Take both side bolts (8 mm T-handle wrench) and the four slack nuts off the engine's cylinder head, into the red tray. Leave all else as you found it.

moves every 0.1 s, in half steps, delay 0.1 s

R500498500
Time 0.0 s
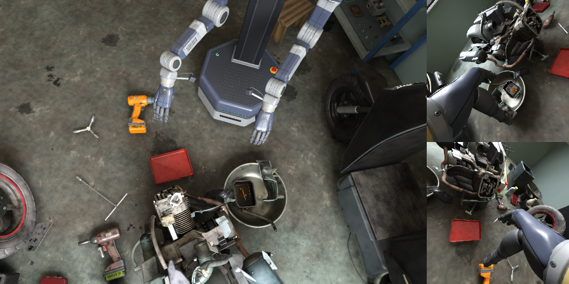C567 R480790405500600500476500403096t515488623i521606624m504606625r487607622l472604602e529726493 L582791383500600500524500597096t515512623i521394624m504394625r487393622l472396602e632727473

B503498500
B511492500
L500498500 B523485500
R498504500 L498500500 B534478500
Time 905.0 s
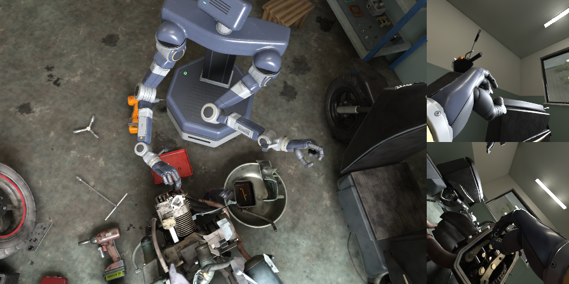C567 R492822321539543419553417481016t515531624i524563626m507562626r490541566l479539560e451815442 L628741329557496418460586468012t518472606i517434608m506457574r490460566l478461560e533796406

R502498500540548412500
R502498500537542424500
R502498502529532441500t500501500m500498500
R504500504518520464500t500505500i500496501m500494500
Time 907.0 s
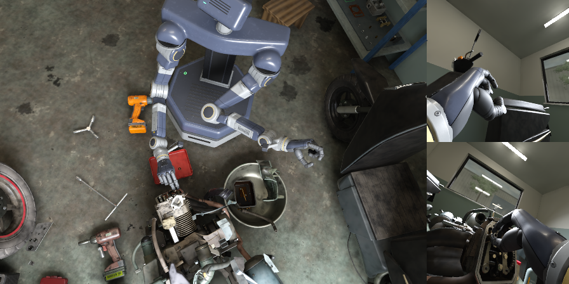C567 R492821322539542418509410458005t515537624i524558626m506554624r490541561l478540556e464822451 L628741329557496418460586468012t518472606i517434608m506457574r490460566l478461560e533797406

R500500500461456584500t500509497i498493498m501500501r500500499
R502500500461456582500t499510496i498491497m501499500r500500498
R502502500463456582500
R504502500463456584500t499511496i498489496m500498499r500501498l501500498
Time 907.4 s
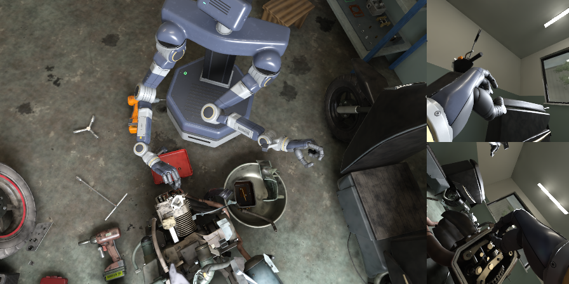C567 R492821322539542418570429496004t516538624i525559626m506554625r490541560l478540555e449814440 L628741329557496418460586468012t518472606i517434608m506457574r490460566l478461560e533797406

R504502500461456584500
R502504500463456584500t499513496i497488496m500496499r499501498l500501498
R502504500463456584500t500514495
R502504500463456584500
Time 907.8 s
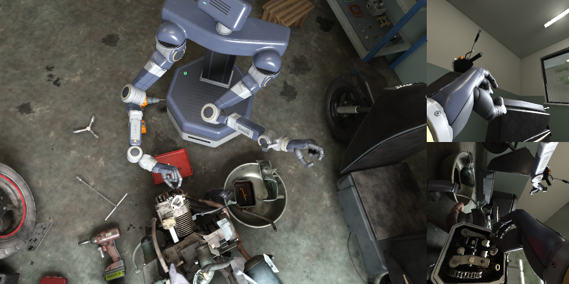C567 R492820321539542418592487537003t515539624i525558626m506554624r490542558l478541553e437800428 L628741329557496418460586468012t518472606i517434608m506457574r490460566l478461560e533797406

R500504500463456584500
R500506500461456584500t500515494m500496498r500501499l500500499
R500506500461458584500
R498506500461458582500
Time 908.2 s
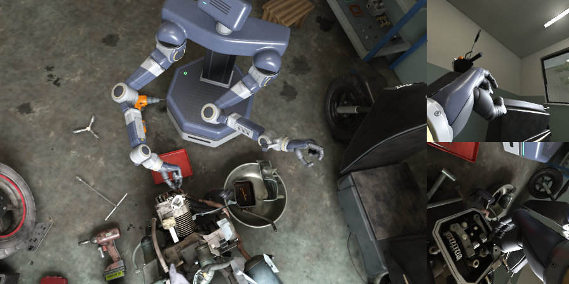C567 R493820322540542419562553558002t515538624i524557626m505553624r490543557l478541552e431785418 L628741329557496418460586468012t518472606i517434608m506457574r490460566l478461560e533797406

R498504500461458582500
R498504498471468565500t500508497i499495498m500498499e501450474
R496502498486484533500t501500500i500501500m501500500
R496502498t501499500i500502500m500502500
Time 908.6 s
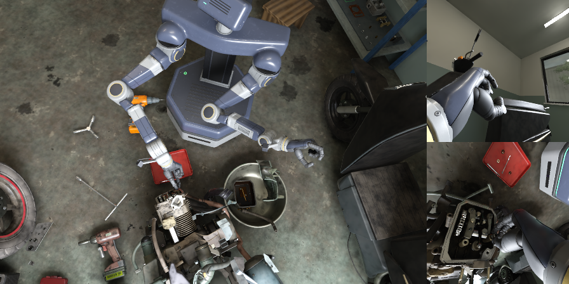C567 R493820322540543419510586551003t514537624i524557625m505553624r490543556l478541551e429771412 L628741329557496418460586468012t518472606i517434608m506457574r490460566l478461560e533797406

Rt501498500i500503500m500504500
Rt500497500i500504500m500505501
Rt500497500i500504500m500505501
Rm500505501
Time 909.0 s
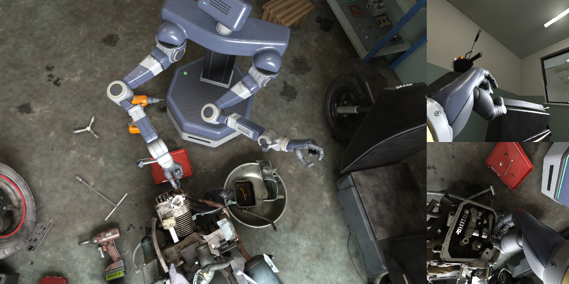C567 R493821322540544419508586550010t514533624i525561625m505555623r490543556l478541551e430771412 L628741329557496418460586468012t518472606i517434608m506457574r490460566l478461560e533797406

Rm500505501
hold
Rm500501500
Rm501501500r500498503l500500501
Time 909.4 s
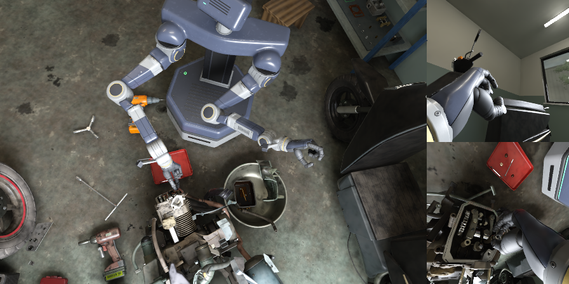C567 R492821321539544419509586550014t514532624i525563625m505561625r490543556l478541551e429771412 L627741329557496418460586468012t518472606i517434608m506457574r490460566l478461560e533797406

Ri499500500r500499503l501498505
Rt501499500m501501501r500498506l501499504
Rr500500504
R500498500500502496500r500501503l501499503
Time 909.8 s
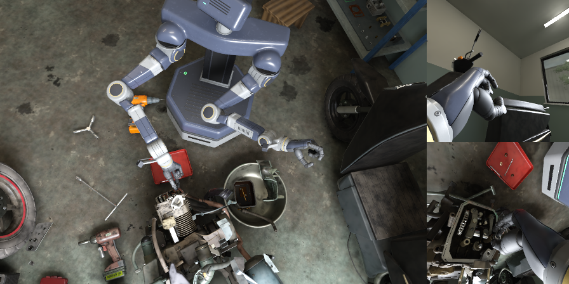C567 R492821321539543419509586550016t515532624i524563625m506562625r490541562l478540555e429771412 L628741329557496418460586468012t518472606i517434608m506457574r490460566l478461560e533797406

R500498500508512479500r500500502
R500500502521524458500r500500502l501499503
R500500502531534435500l500500502
R500500500539542418500r500499501
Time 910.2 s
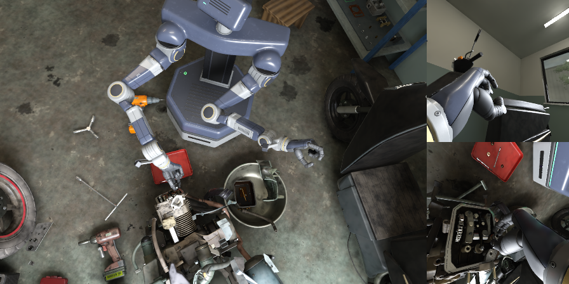C567 R492821322539543419534575556016t515531624i524563625m506562625r490541564l479539559e429774414 L628741329557496418460586468012t518472606i517434608m506457574r490460566l478461560e533797406

R498500500542548410500r500499501
R500500502542548408500
R500500502542548408500
R500500500542548410500
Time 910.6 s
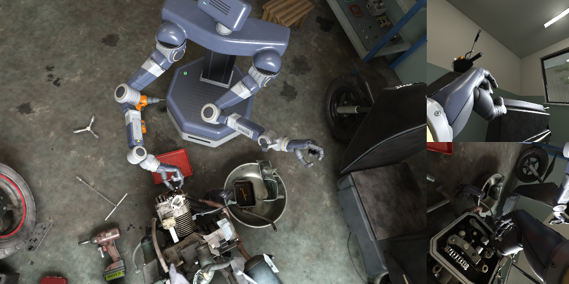C567 R492821322539543419586514549016t515531624i524563625m506562625r490540566l478539560e433790421 L628741329557496418460586468012t518472606i517434608m506457574r490460566l478461560e533797406

R500500500542548410500
R500500502542548410500
R502500502542548410500
R502500502542548410500
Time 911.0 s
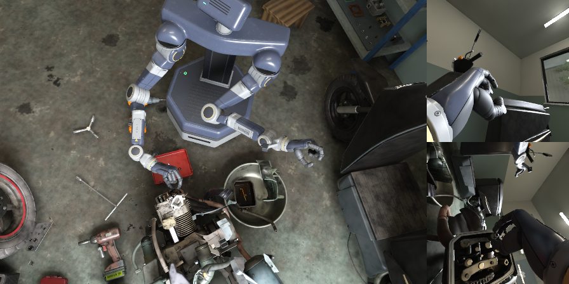C567 R492821322539543419581442508016t515531624i524563625m506562625r490540566l478539560e441806432 L628741329557496418460586468012t518472606i517434608m506457574r490460566l478461560e533797406

R502500502542548410500
R502498502542548410500
R502498502542548410500
R502498500540548412500
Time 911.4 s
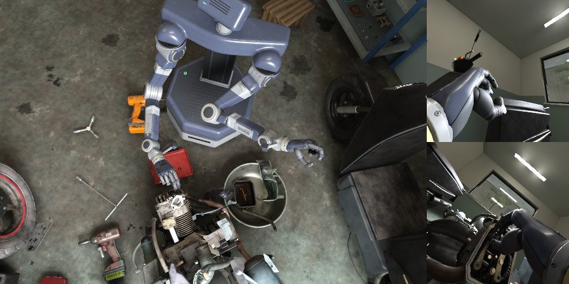C567 R492821322539543419521410462016t515531624i524563625m506562625r490540566l478539560e457819446 L628741329557496418460586468012t518472606i517434608m506457574r490460566l478461560e533797406

R502498500534540427500
R504500502526530447500t500503500i500496500m500495500
R504498502513516473500t500504500i500495500
R502500502505504492500i500495500m500494500
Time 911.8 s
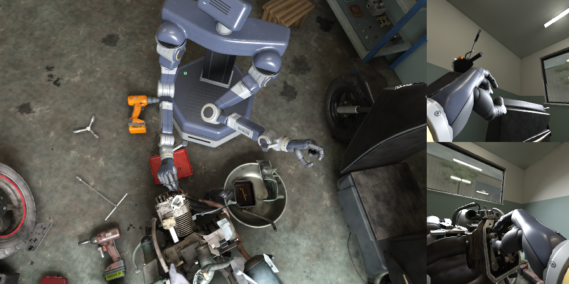C567 R493822322539543419465425444013t515533624i524561626m506559626r490540566l478539560e473824454 L628741329557496418460586468012t518472606i517434608m506457574r490460566l478461560e533797406

R498498502t500503500i500500499m500500499
Rt500504500
Rt500504499i499495499m500497499
R500498500t501509497i498490498m500492498r500500497l501500498
Rt501509497
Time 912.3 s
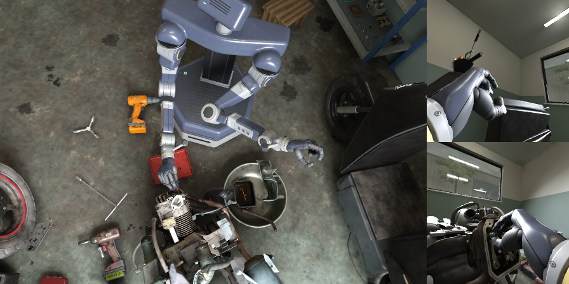C567 R492822322539543419464426443008t515536624i524561625m506557625r490540566l478539560e474824455 L628741329557496418460586468012t518472606i517434608m506457574r490460566l478461560e533797406

Rt501510496i499493498m500496498r500500497l501500497
Rt501512496r500500497
Rt502514495i499493497m500496498l501500497
Rt502515494i498492497r500500497
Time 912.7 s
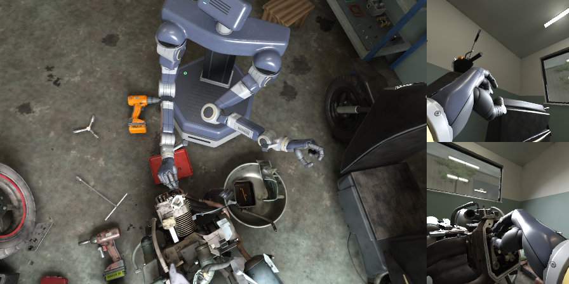C567 R492821322539543419464425444005t515536624i524558625m506554624r490540562l479539556e474824455 L628741329557496418460586468012t518472606i517434608m506457574r490460566l478461560e533797406

Rl500500498
R502498500498498504500t502514495m499494498r500501497l500500498
R502498498487490523500t503514495i498491497l500501498
R500498498479478542500t505514495r500501498
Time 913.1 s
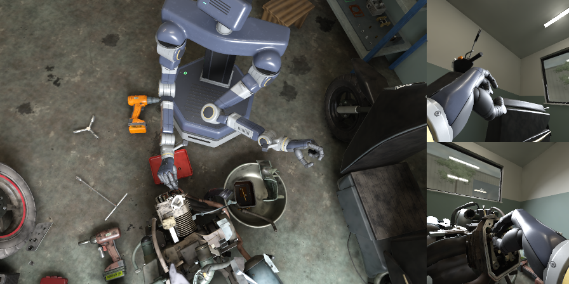C567 R492821322539543418466425444003t513538623i524558625m506554624r490540559l479539554e474824455 L628741329557496418460586468012t518472606i517434608m506457574r490460566l478461560e533797406

R500498500476472552500m500496498l500501499
R500498500471464565500
R502500500463458576500t503514495r499501499l500501499
R502500500461456582500
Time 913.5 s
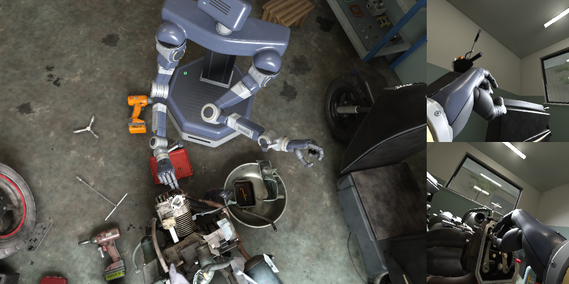C567 R492821322539543418508410457001t515538623i524558625m506549623r490541557l479540552e463822450 L628741329557496418460586468012t518472606i517434608m506457574r490460566l478461560e533797406

R504500500463456582500t502512496r500501499l500501499
R502500500463456582500t502513495i498489496r500501499
R502502500463456582500
R502502500461456584500
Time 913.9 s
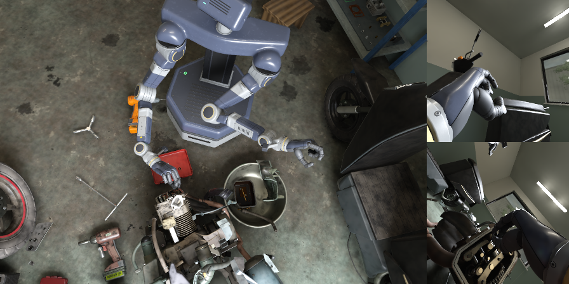C567 R492821322539542418569427495000t515539623i524559626m506549622r490542556l478542551e447812438 L628741329557496418460586468012t518472606i517434608m506457574r490460566l478461560e533797406

R502502500461456584500t504512496i498488496
R502502500463456582500
R502502500463458582500
R502504500461458582500t506512496i497487496
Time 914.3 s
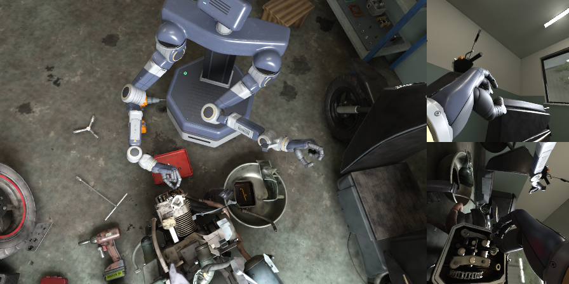C567 R492821322539542418592485537000t513540623i524559626m505548622r490543556l478542551e436798426 L628741329557496418460586468012t518472606i517434608m506457574r490460566l478461560e533797406

R502504500461456582500
R502504500463458584500
R500504500463458584500t508514495m500501501
R500504500461458582500
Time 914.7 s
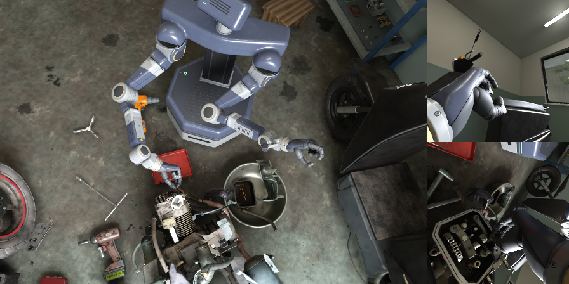C567 R492820322539543419564551558000t512539623i524557626m505547621r490543556l478542551e431783418 L628741329557496418460586468012t518472606i517434608m506457574r490460566l478461560e533797406

R500504498461458582500
R498504498461458582500e503442470
R498504498461458582500
R498504498461458582500t508515494m501503502
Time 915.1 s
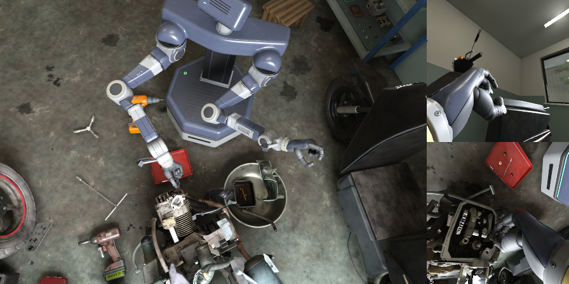C567 R493820322539543419501588547000t513538623i524557626m505547621r490543556l478542551e429769411 L628741329557496418460586468012t518472606i517434608m506457574r490460566l478461560e533797406

R498502498461460578500
R496502498474474551500
R496500496
hold
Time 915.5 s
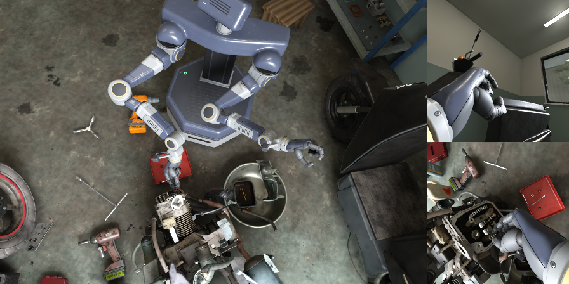C567 R493821322539543419445582517000t514538623i524557626m506547621r490543556l478542551e432759406 L628741329557496418460586468012t518472606i517434608m506457574r490460566l478461560e533797406

hold
R494500497t508516494
R494498499
R494498499
R494498501
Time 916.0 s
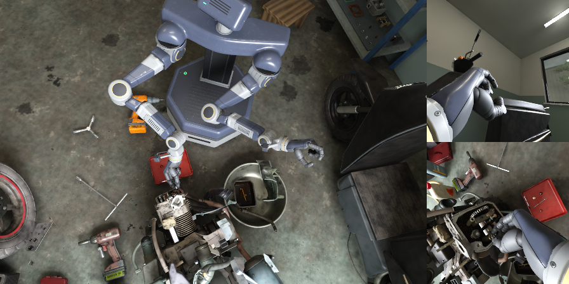C567 R493821322539543419444581516000t514538623i524557626m506547622r490543556l478542551e433759405 L628741329557496418460586468012t518472606i517434608m506457574r490460566l478461560e533797406

Rt509516495i498488495m500504503
R494498499
hold
hold
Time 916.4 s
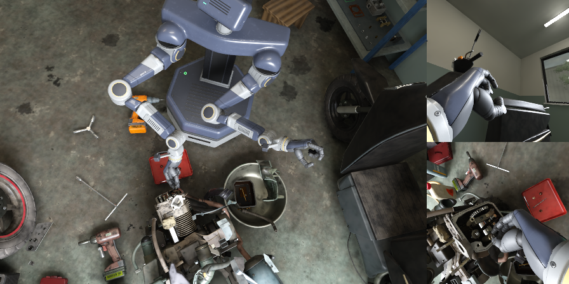C567 R493821323539543419444581516000t514538624i525557626m506548623r490543556l478542551e432759406 L628741329557496418460586468012t518472606i517434608m506457574r490460566l478461560e533797406

hold
R496498500
R498498502
hold
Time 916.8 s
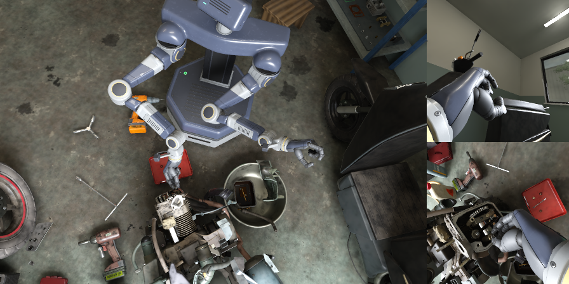C567 R493820323539543419444581516000t514537624i525556626m506548623r490543556l478542551e432759406 L628741329557496418460586468012t518472606i517434608m506457574r490460566l478461560e533797406

R498498502500500500500
R498498504
Rt509516493i496488495m500501500
R504498504t506512495i496488495m500497497
